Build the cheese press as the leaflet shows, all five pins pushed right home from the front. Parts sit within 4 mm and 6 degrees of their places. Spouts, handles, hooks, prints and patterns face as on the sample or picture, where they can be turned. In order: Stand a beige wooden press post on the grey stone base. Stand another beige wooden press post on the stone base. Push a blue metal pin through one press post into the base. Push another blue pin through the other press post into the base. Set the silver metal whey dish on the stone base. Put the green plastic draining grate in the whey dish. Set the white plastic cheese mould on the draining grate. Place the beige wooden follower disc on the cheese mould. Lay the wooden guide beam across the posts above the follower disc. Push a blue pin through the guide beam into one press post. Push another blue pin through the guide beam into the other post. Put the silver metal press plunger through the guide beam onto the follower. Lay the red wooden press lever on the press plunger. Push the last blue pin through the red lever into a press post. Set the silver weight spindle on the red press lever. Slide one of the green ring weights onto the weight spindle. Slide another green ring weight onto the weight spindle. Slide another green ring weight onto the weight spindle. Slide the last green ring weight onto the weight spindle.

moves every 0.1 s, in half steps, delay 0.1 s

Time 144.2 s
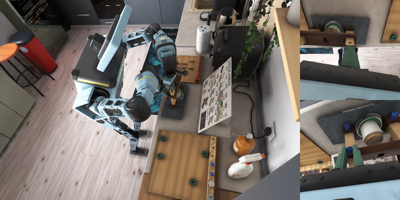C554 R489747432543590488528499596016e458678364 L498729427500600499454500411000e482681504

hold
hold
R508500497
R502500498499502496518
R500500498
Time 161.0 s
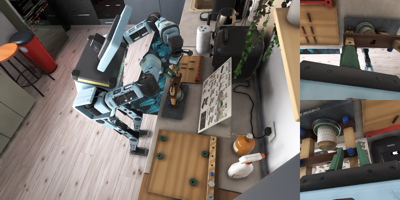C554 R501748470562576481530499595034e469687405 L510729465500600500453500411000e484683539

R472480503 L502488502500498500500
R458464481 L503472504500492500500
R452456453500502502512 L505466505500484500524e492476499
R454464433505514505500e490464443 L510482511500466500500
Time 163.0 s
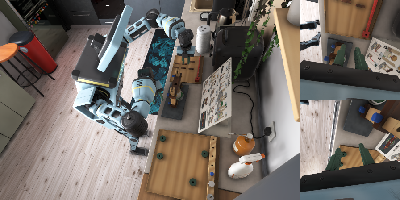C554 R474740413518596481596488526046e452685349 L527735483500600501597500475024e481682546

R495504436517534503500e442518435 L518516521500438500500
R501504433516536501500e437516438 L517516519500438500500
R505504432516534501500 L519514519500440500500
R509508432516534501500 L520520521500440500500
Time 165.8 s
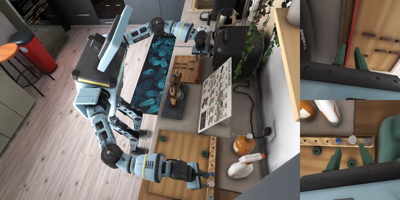C554 R528750300556583498497499400046e422707321 L556766514500600499405500530024e485695544

hold
R502498502
hold
R502502502
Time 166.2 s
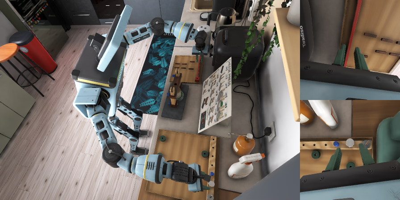C554 R529750298557582497495500400046e423707322 L556766514500600499404500527024e485696544

R506510499
R512518498
R518526499502500500500
R522532500502498500500
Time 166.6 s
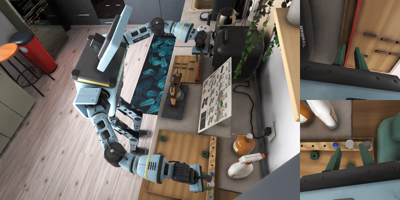C554 R531753298557582497495500400046e425708323 L556766514500600499404500527024e485696544

R520532499
R516526499
R512520500
R510518500
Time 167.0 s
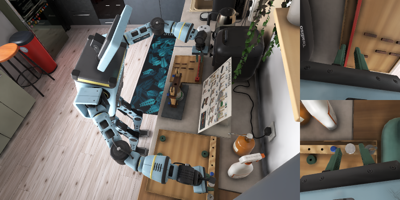C554 R535759298557582499496501400046e431711326 L556766514500600499404500527024e485696544

R506512501
R502504500
hold
R500500500500500500460
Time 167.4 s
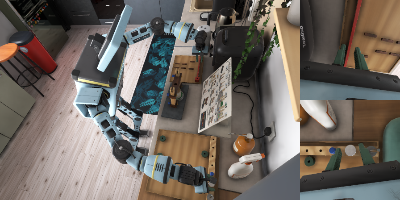C554 R536761298557582498496501400046e433712327 L556766514500600499404500527024e485696544

R500500500500500500460
R500500500500500500460
hold
hold
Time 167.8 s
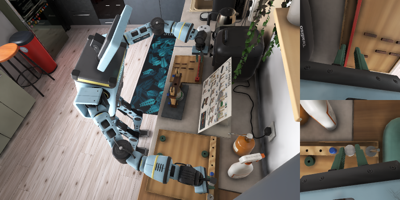C554 R536761298557582498496501400027e433712327 L556766514500600499404500527024e485696544

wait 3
R500482500
R500464500
R500442500 L500498500
R499428504 L500500500500498500500
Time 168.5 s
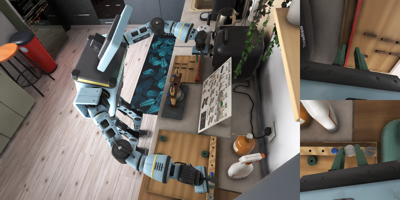C554 R536756298557582498496501400027e432710327 L556766514500600499404500527024e485696544

R497420519
R492424540502498498500
R487440569500496498500
R481460592500494500500
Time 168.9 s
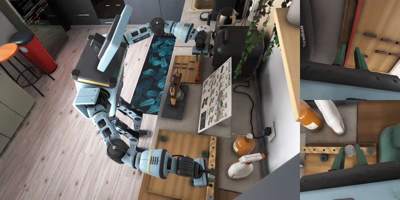C554 R535740304558581499497501400027e430704326 L556766514500600499404500527024e485696543

R479470605500492500500
R477472607502492500500
R478470609502492500500e478482491
R477470607500494502500
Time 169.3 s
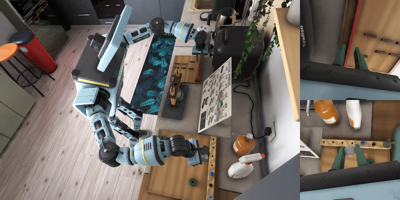C554 R530733326558581502502501400027e422702322 L556766514500600499404500527024e485696543

R477472607500494502500
R480468609500492500500
R479472605500492500500
R479470607502494500500
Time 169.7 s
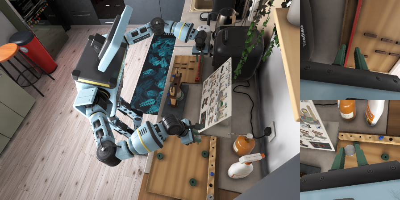C554 R525728346557582504506500400027e421698322 L556766514500600499404500527024e485696544

R477470607502494500500e520478513 L500500500
R477470607500492500500e525476516
R477470607500492500500e532476521
R477472607500494500500e535472525
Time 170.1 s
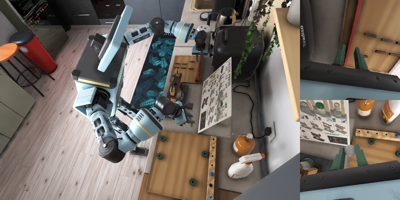C554 R519721372557582507512500401027e425694324 L556766514500600499404500527024e485696544

R477470607500494500500
R477470605500492500500
R479470605500492500500
R479470607500494500500
